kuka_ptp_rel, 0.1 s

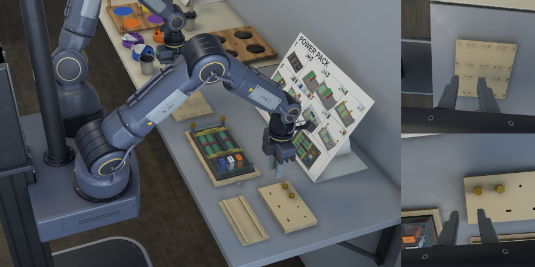R joints -7 46 -15 85 -12 49 5, 540 -236 78, 0 0 -100, -1 -100 0, 28. L joints -9 25 -19 112 -18 42 94, 414 265 117, 0 0 -100, 100 -2 0, 28. Torso joints 526. Base. Camera -120 -1261 1169, 30 72 -63, 93 -37 2

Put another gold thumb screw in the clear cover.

R: PTP_REL {A1 1.90, A2 0.76, A3 0.20, A4 -2.41, A5 0.24, A6 1.03, A7 -1.92}
